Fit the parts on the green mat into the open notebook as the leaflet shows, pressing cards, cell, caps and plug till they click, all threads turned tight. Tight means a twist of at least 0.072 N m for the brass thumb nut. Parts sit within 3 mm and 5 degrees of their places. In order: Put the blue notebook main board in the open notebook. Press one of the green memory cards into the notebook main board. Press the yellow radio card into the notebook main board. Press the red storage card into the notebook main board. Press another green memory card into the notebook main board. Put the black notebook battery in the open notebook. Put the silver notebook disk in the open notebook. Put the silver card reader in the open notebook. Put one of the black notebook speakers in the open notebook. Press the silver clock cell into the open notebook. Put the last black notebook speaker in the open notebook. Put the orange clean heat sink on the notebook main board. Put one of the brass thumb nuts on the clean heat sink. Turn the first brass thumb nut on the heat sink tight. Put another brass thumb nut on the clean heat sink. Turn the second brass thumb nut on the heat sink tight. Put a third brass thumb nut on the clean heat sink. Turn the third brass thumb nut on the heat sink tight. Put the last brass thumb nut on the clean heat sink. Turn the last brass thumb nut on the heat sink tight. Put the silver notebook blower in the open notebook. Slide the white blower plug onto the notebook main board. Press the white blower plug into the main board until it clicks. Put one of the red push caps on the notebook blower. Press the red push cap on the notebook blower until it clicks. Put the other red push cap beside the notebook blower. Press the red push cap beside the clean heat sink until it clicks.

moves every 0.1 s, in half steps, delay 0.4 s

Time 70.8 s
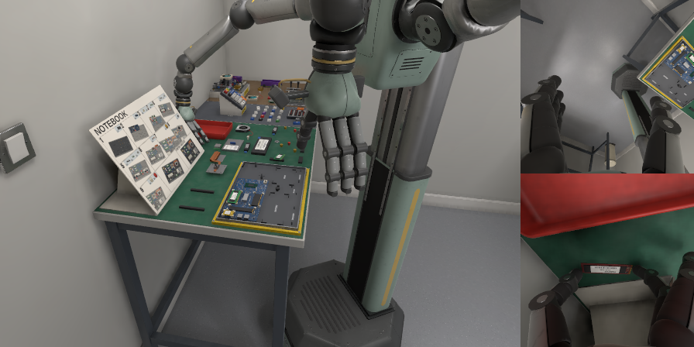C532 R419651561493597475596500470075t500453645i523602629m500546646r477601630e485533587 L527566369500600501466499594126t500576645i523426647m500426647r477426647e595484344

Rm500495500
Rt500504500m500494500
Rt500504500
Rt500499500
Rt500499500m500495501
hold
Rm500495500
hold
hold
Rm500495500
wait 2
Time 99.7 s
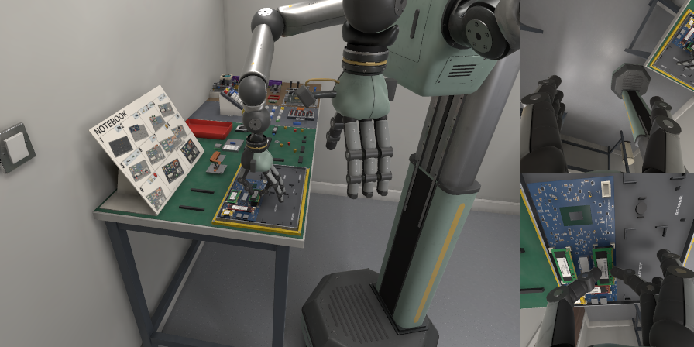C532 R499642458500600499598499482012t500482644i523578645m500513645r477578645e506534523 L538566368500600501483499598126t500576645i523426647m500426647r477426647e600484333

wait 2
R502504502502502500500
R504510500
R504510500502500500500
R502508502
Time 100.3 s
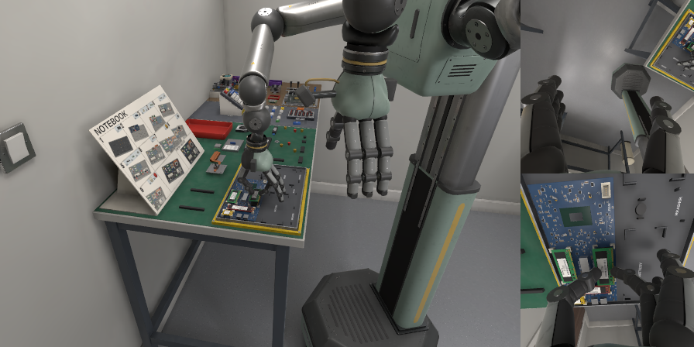C532 R499642458500600499598500482012t500482644i523578645m500513645r477578645e506534523 L538566368500600501483499598126t500576645i523426647m500426647r477426647e600484333

R502508502
R502506502
hold
hold
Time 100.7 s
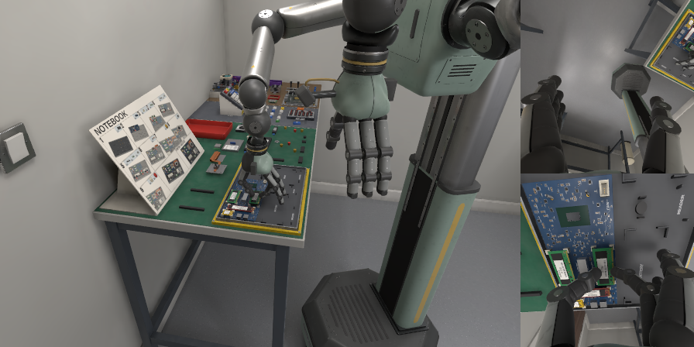C532 R500645458501600501598500482012t500482644i523578645m500513645r477578645e507535521 L538566368500600501483499598126t500576645i523426647m500426647r477426647e600484333

hold
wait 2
R502508502
R502516502
R502522504
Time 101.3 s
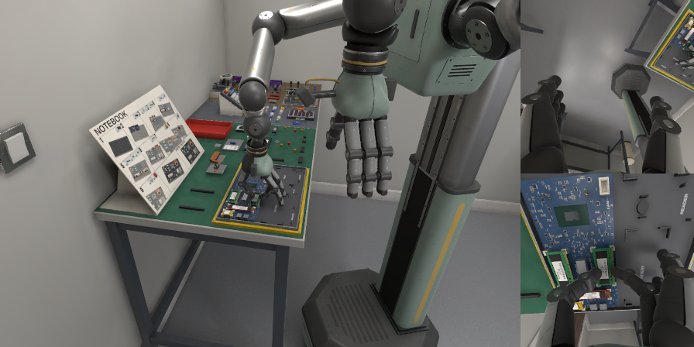C532 R500646458500600501598500482012t500483644i523578645m500513645r477578645e507536521 L538566368500600501483499598126t500576645i523426647m500426647r477426647e600484333

R502528504
R502528504
R502524504
R502512504e501502494
R502500504e500496498
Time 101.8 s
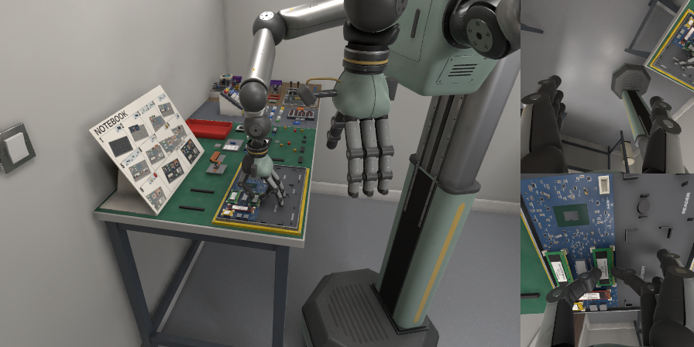C532 R499646458500600501598500482013t500482643i523578645m500513644r477578645e507537520 L538565368500600501483499598126t500576645i523426647m500426647r477426647e600484333

R502498504e500498500
R502498504e500500500
Re500500498
hold
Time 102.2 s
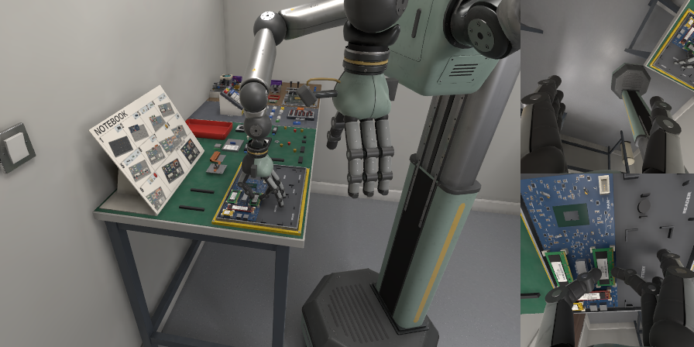C532 R499646458500600501598500482013t500482643i523578645m500513645r477578645e507536520 L538566368500600501483499598126t500576645i523426647m500426647r477426647e600484333

hold
hold
hold
hold
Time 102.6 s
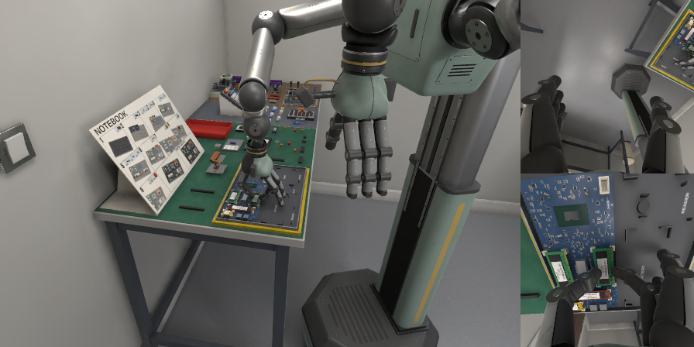C532 R500646458500600501598500482012t500482643i523578645m500513645r477578645e507536520 L538566368500600501483499598126t500576645i523426647m500426647r477426647e600484333

hold
hold
R502500504
hold
hold
hold
R502500504
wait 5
Rt500504499i500502499m500494497r500502499
Rt500501500i500511494m500499499r500511494
Rt500496501i500517490m500506501r500518490
Rt500495501i500521486m500508501r500518489
Rt500494502m500508502r500513491
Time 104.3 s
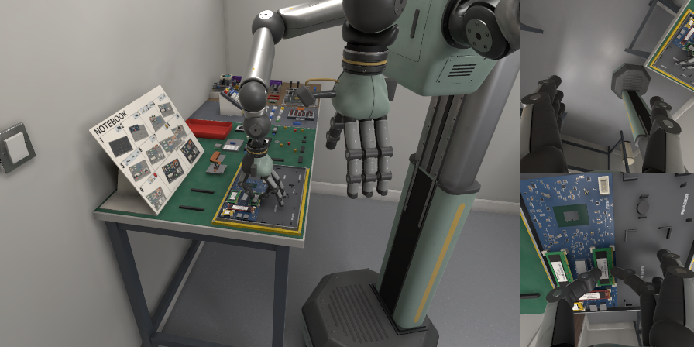C532 R500646458501600501598500482012t500482643i523578645m500513645r477578645e507536520 L538566368500600501483499598126t500576645i523426647m500426647r477426647e600484333

Rt500494502i500509493m500505501r500509493
R500488504t500494502
R500466502t500493502i500502498
R502454518t500495501i500501499m500503500
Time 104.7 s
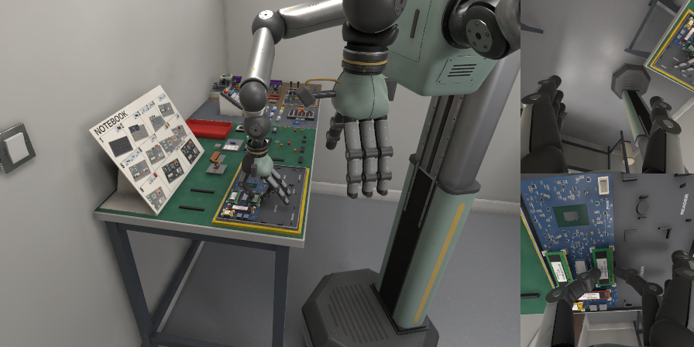C532 R500646458501600501598500482020t500481644i523598633m500519646r477597634e507536520 L538566368500600501483499598126t500576645i523426647m500426647r477426647e600484333

R503458552t500494500m500506500r500501499
R504474582t500492499m500509500
R503490596t500490499m500511500
R504498604t500489500m500512500r500502498e507484588
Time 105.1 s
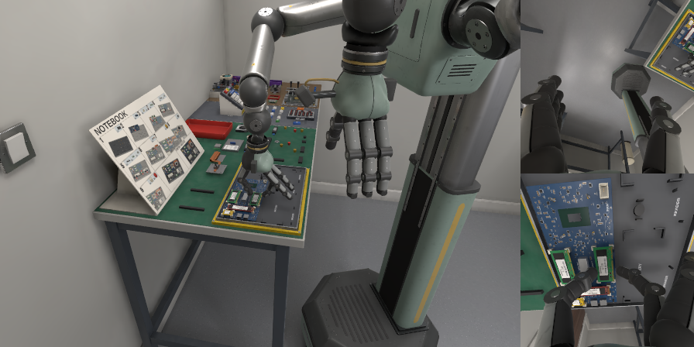C532 R500640459501600501598500482029t500475646i523602629m500521647r477601630e506532523 L537566368500600501483499598126t500576645i523426647m500426647r477426647e600484333

R506500602t500489500m500511500
R506498602
R506500602
R506500604500502500500
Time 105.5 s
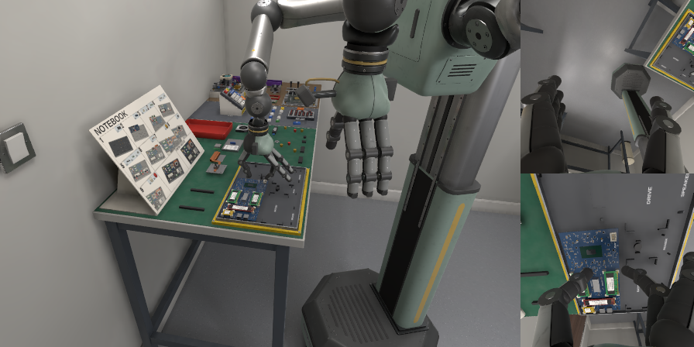C532 R500637479500600501598500482048t500466645i523602629m500532647r477601631e506528543 L538566368500600501483499598126t500576645i523426647m500426647r477426647e600484333

R506500604t500499500
R504498604e540482584
R504498602
R506498602
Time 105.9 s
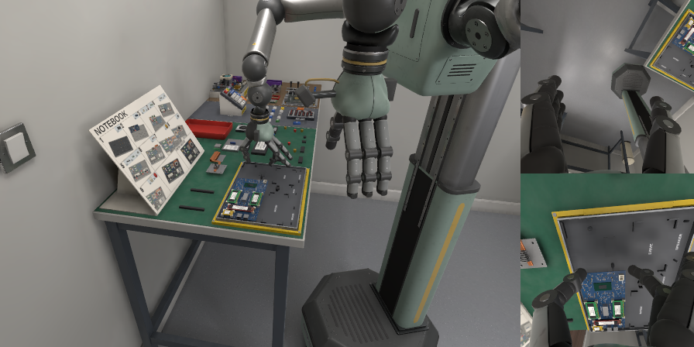C532 R501637502501600501598500481063t500459645i523602629m500539647r477601631e512526563 L538566368500600501483499598126t500576645i523426647m500426647r477426647e600484333

R506500604
R506500604
R506500602498500500500
R506500600
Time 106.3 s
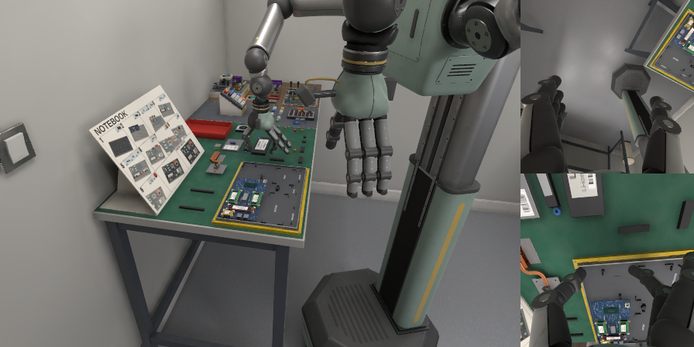C532 R502637524501600500598500481063t500459645i523602629m500540647r477601631e522523582 L538566368500600501483499598126t500576645i523426647m500426647r477426647e600484333

R506500600
R504508584
R504524558
R504536536
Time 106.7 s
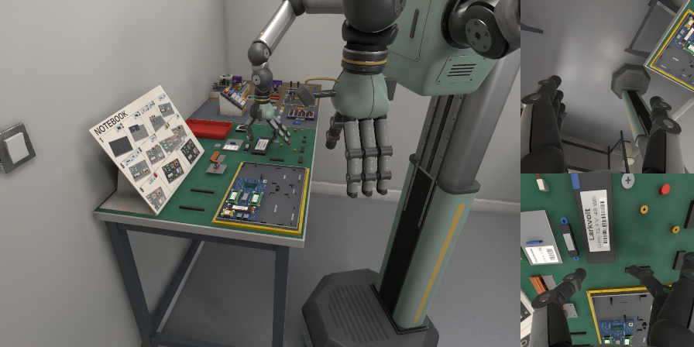C532 R503637547500600499598499481063t500459645i523602629m500540647r477601631e537522597 L538566368500600501483499598126t500576645i523426647m500426647r477426647e600484333

R502540516
R500530504
R502514500
hold
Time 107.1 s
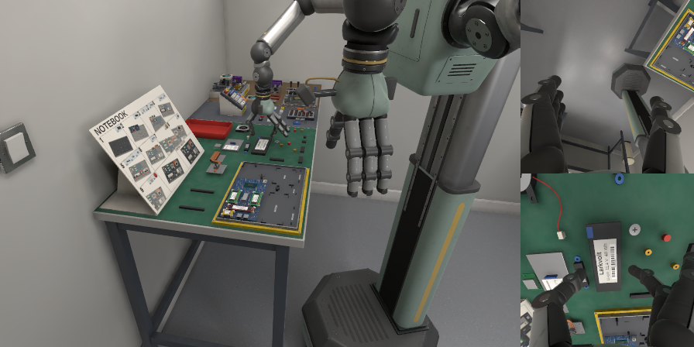C532 R503642561501600499598499481063t500459645i523602629m500540647r477601631e544523602 L538566369500600501483499598126t500576645i523426647m500426647r477426647e600484333

hold
hold
hold
hold
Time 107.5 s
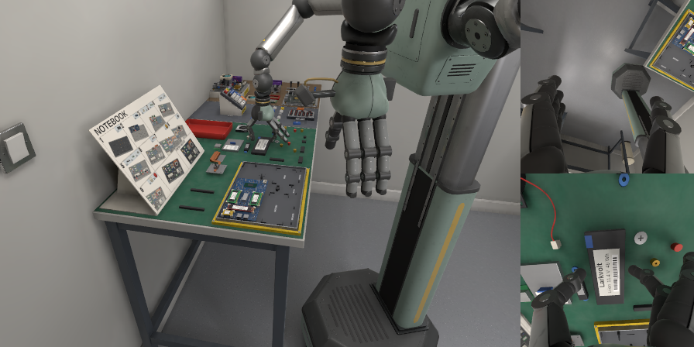C532 R503647561501600499598499481063t500459645i523602629m500540647r477601631e543525601 L537566368500600501483499598126t500576645i523426647m500426647r477426647e600484333

R500496496
hold
hold
hold
hold
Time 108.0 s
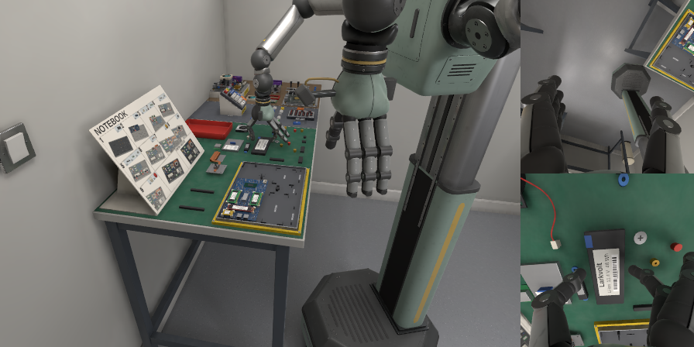C532 R503646561500600499598499481063t500459645i523602629m500540647r477601631e543525601 L538566368500600501483499598126t500576645i523426647m500426647r477426647e600484333

hold
hold
hold
hold
hold
R504500500
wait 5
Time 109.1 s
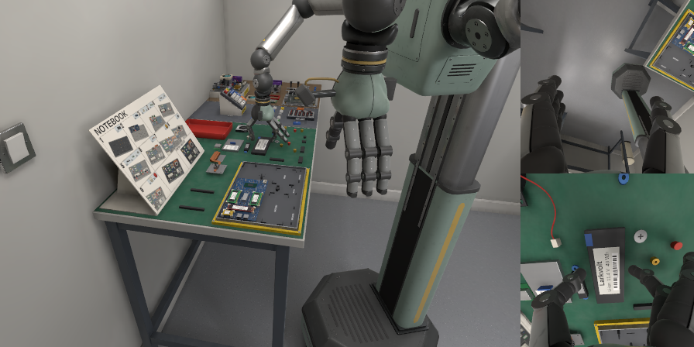C532 R503646561500600499598499481063t500459645i523602629m500540647r477601631e543525601 L538566368500600501483499598126t500576645i523426647m500426647r477426647e600484333

hold
R502508500
R504518500500502502500
R504520500
R504514500
hold
R502500500
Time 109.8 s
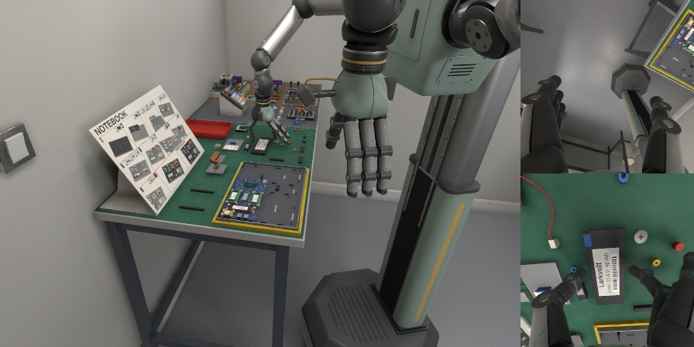C532 R503648561500600499598500480063t500459645i523602629m500540647r477601631e542526600 L538566368500600501483499598126t500576645i523426647m500426647r477426647e600484333

Rt500502500m500498500r500502498
Rt500505500m500495500
hold
Rt500505500m500495500r500502498
Rt500500499m500495500
Rt500499500m500495500
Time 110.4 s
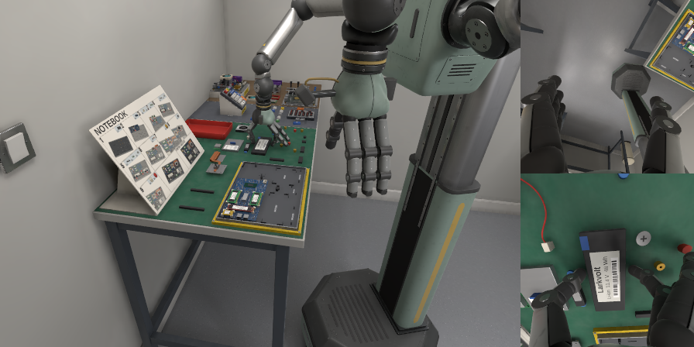C532 R504650561500600499598500480062t500459645i523602629m500539647r477601631e542526600 L538566368500600501483499598126t500576645i523426647m500426647r477426647e600484333

Rt500506499i500499501m500491498r500502498
Rt500520496i500496504m500474492r500499500
Rt500532491i500494505m500459483r500497503
Rt500534489i500494505m500455480r500494505
Rt500534488i500494505m500454479r500494504
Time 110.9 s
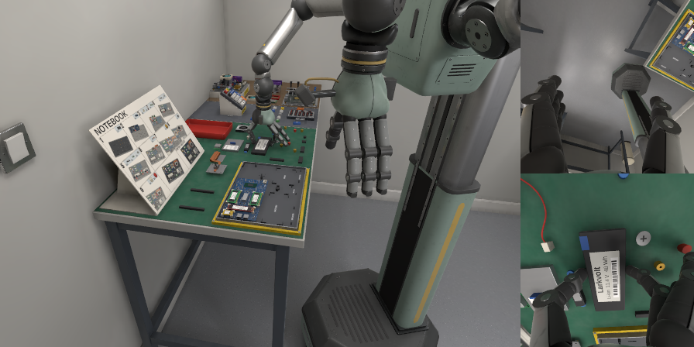C532 R504650561500600499598500480055t500461645i523602629m500534647r477600631e542526600 L538566368500600501483499598126t500576645i523426647m500426647r477426647e600484333

Rt500534489i500494505r500494504
Rt500533489i500493505r500496503
Rm500453479r500493504
hold
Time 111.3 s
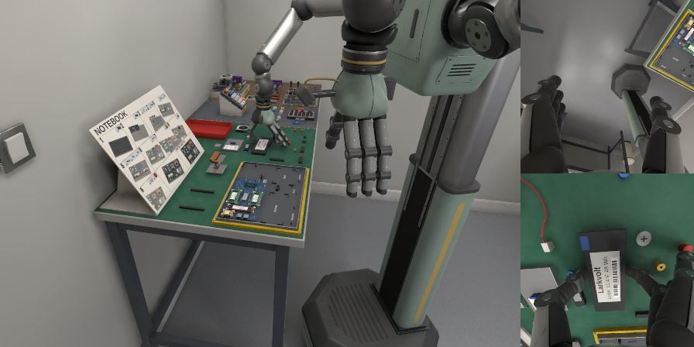C532 R503651561500600499598500480051t500464644i523596634m500533646r477594636e542526600 L537566368500600501483499598126t500576645i523426647m500426647r477426647e600484333

R502496500i500496503r500497502
R502486500i500495503r500496502
R502474498
R502468498i500499500r500497501
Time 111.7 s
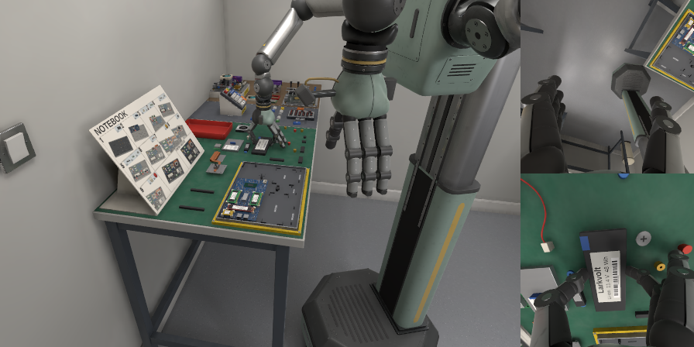C532 R504651561500600499598500480051t500464644i523589639m500533646r477586641e542526600 L538566368500600501483499598126t500576645i523426647m500426647r477426647e600484333

R502466500i500499500r500497501
R502466500i500498501r500497501
R501464494i500496502r500496502
R505466465
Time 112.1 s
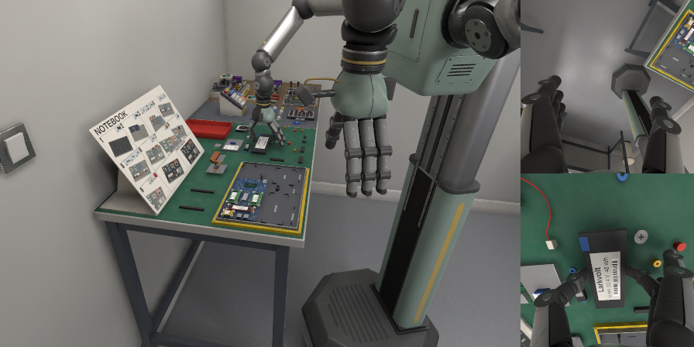C532 R503646560500600499598500480051t500464644i523585642m500533646r477582643e543525601 L538566368500600501483499598126t500576645i523426647m500426647r477426647e600484333

R507466433
R511478412i500497501
R512490400
R514498396e432508440
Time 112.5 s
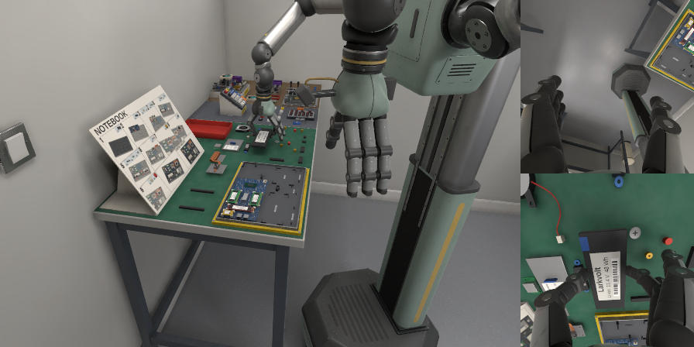C532 R504639557499600499598500480051t500464644i523582643m500533646r477579645e544523602 L538565369500600501483499598126t500576645i523426647m500426647r477426647e600484333

R510498399500498500500i500498501e431506434
R512496398e435510428
R512496398e440516425
R512496398e444516419
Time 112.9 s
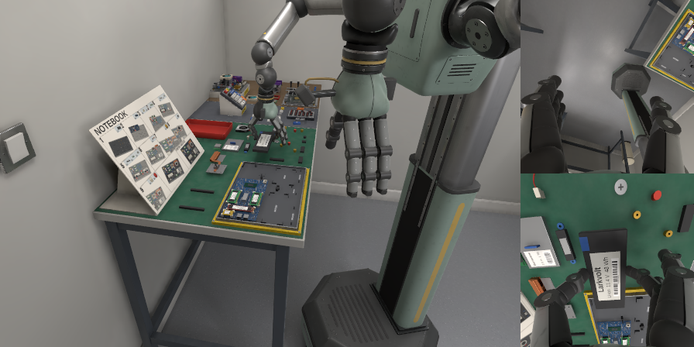C532 R506637537500600500598500480051t500464644i523579645m500533646r477578645e533524593 L537566368500600501483499598126t500576645i523426647m500426647r477426647e600484333

R514498400e447514415
R512498400e453514410
R512498400e459516406
R512498396e464516403
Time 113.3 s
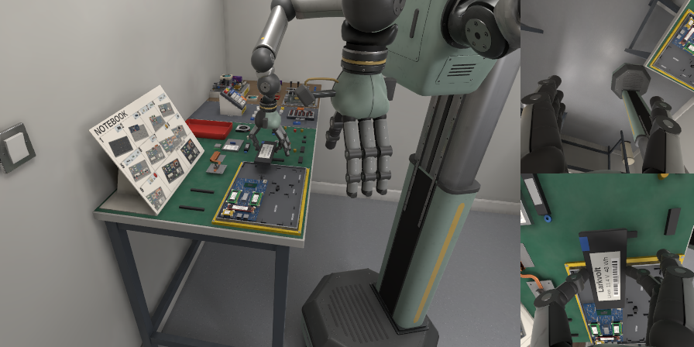C532 R508637514500600500598500481051t500464644i523578645m500533646r477578645e519527577 L538566368500600501483499598126t500576645i523426647m500426647r477426647e600484333

R512498400e471512406
R512496400
R512496398
R512496400
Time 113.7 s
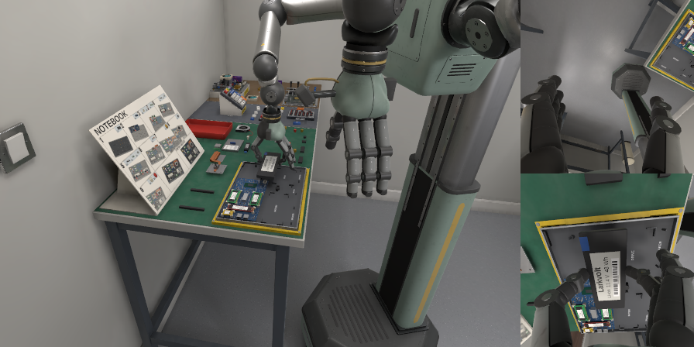C532 R511637492500600500598500481051t500464644i523578645m500533646r477578645e510530556 L538566368500600501483499598126t500576645i523426647m500426647r477426647e600484333

R513498404
R512506416
R509514433
R506526461
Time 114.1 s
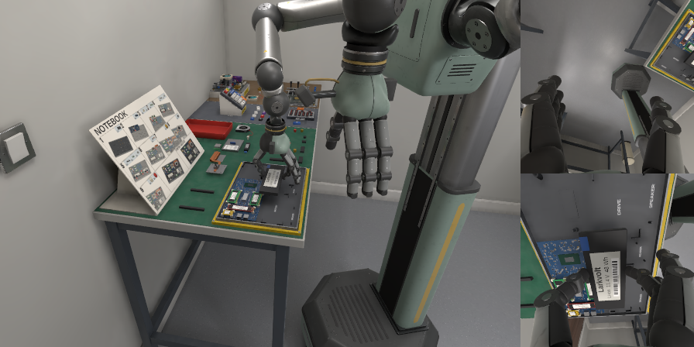C532 R513637469500600500598500481051t500464644i523578645m500533646r477578645e506533535 L538566368500600501483499598126t500576645i523426647m500426647r477426647e600484333

R503532486
R502520498
R500506504
hold
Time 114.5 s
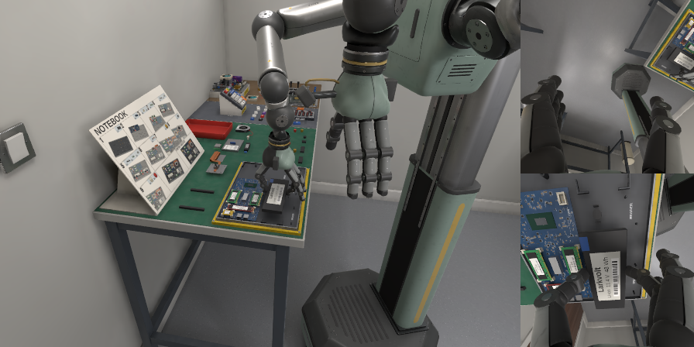C532 R515641454500600500598500481051t500464644i523578645m500533646r477578645e507537520 L538566368500600501483499598126t500576645i523426647m500426647r477426647e600484333

hold
hold
hold
hold
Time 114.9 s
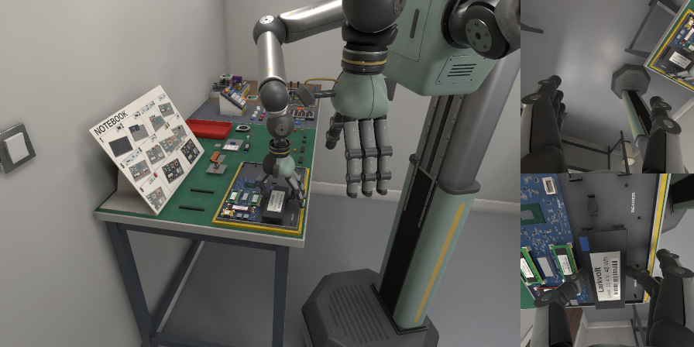C532 R515644453500600500598500481051t500464644i523578645m500533646r477578645e508539519 L538566368500600501483499598126t500576645i523426647m500426647r477426647e600484333

hold
R502496504
hold
hold
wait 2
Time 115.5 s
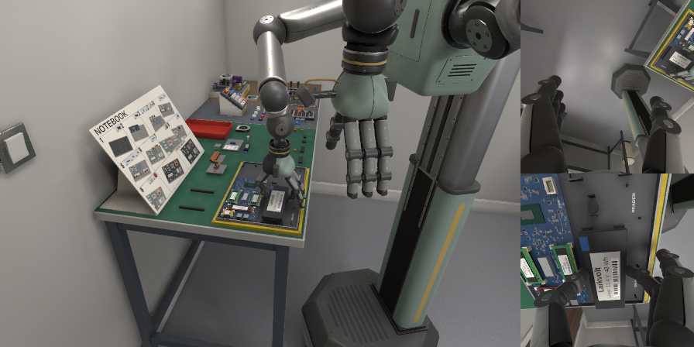C532 R515644453500600500598500481051t500464644i523578645m500533646r477578645e508539519 L538566368500600501483499598126t500576645i523426647m500426647r477426647e600484333

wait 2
R500504502494498501500
R500508502488498501500
R501510506490500501500
R500510504
R502510502
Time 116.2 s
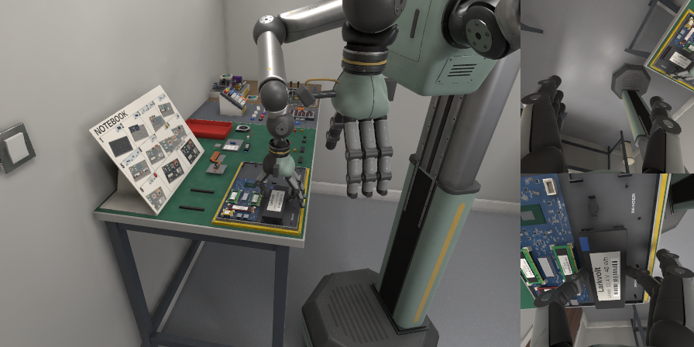C532 R515644453500600498598500482051t500464644i523578645m500533646r477578645e508539520 L538566368500600501483499598126t500576645i523426647m500426647r477426647e600484333

R504508500
R502506502
R500506502
hold
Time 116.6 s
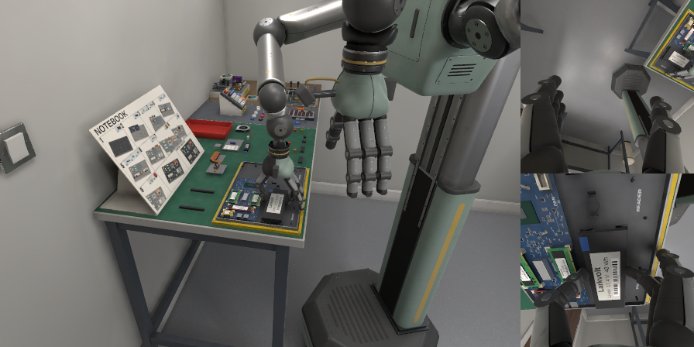C532 R514647454499600494598499482051t500464644i523578645m500533646r477578645e508541523 L538566368500600501483499598126t500576645i523426647m500426647r477426647e600484333

hold
hold
hold
hold
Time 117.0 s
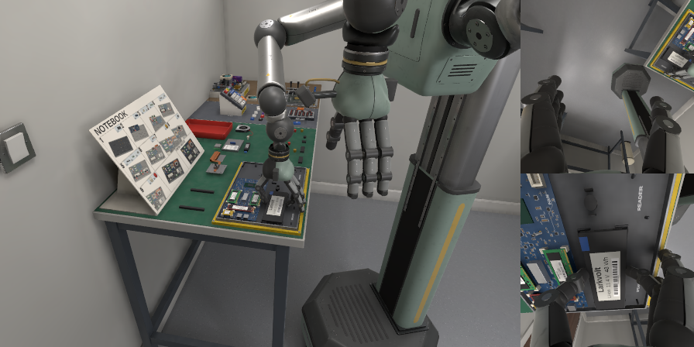C532 R515648453500600494598499482051t500464644i523580644m500533646r477579645e508542523 L538566368500600501483499598126t500576645i523426647m500426647r477426647e600484333

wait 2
Rt500517496i500499500m500474493
Rt500499500i500499500m500499500r500499500
Ri500499500m500501500r500499500
Ri500500501r500499500
Rt500499500r500500501
Ri500499501m500499500r500500501
Rt500496500m500503500
Rt500496500i500501499r500499500
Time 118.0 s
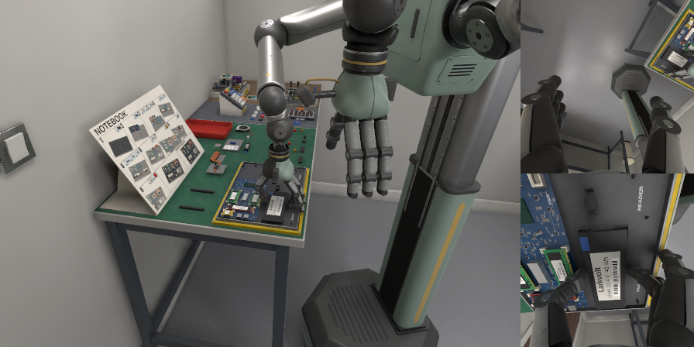C532 R514648453500600494598499482055t500462644i523580644m500535646r477579644e508542523 L538566368500600501483499598126t500576645i523426647m500426647r477426647e600484333

Rt500497500i500500499m500503500
Rt500499500i500499500
R502488504t500499500m500502500
R502464502e492472501
R497448510500504500500t500503501i500522485m500497501r500523484
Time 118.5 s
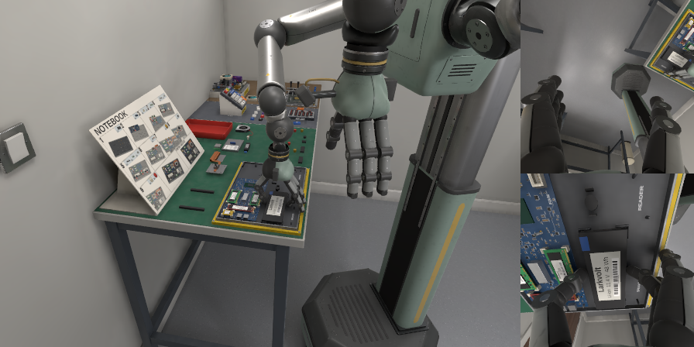C532 R514648453499600494598499482059t500460644i523581644m500537646r477580645e508542523 L538566368500600501483499598126t500576645i523426647m500426647r477426647e600484333

R491448529500510500500t500507501m500492501
R485462552500520500500t500511500m500489500r500520486
R475480573502530500500t500512500m500488500
R470496581502534500500t500512500m500488500r500503498
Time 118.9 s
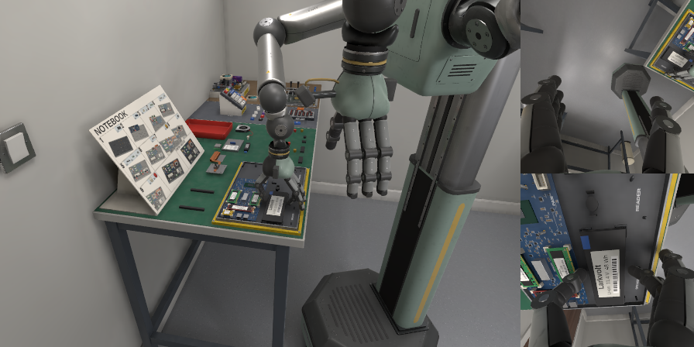C532 R514643453499600494598500481062t500459644i523581644m500539646r477580644e507537524 L538566368500600501483499598126t500576645i523426647m500426647r477426647e600484333

R468500586502536500500t500512500m500488500
R468500586502536498500t500506500m500496500
R468500584502536498500t500505499i500499501m500493498r500498502
R470500583500536500500t500501500i500501500m500498500r500499500e517490569
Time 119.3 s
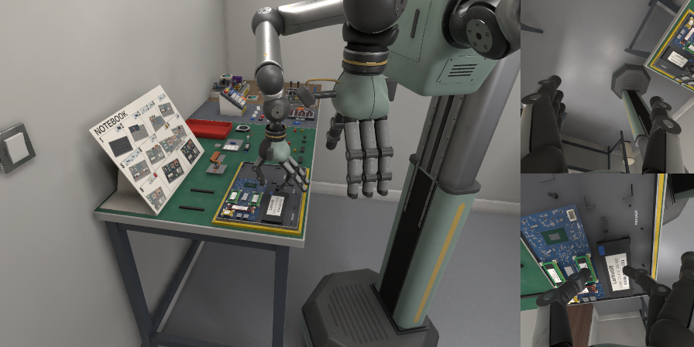C532 R509637466498600495593500464040t500469645i523602629m500528647r477602629e507534539 L538566368500600501483499598126t500576645i523426647m500426647r477426647e600484333

R470498585500536500500t500504500m500496500
R468498586502536500500t500503499i500500501m500497499r500500499
R468500586502536500500t500508498i500495504m500489496r500498502
R468500586500536500500t500502500i500499500m500499500r500501500
